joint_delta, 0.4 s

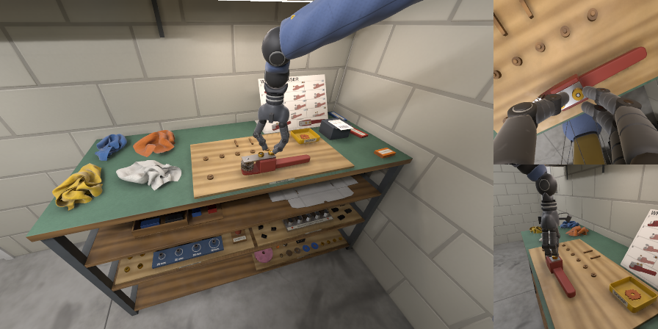R joints 137 24 -140 105 -54 34 -84, 766 -185 118, 0 0 -100, -40 -92 0, 22, tips 0 -23 177, 15 21 178, -15 21 178. Torso joints 521. Camera 142 -15 511, 79 -9 -60, -12 -99 0

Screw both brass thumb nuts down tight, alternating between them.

R533468434512582514059499t500500500i500500500m500499500
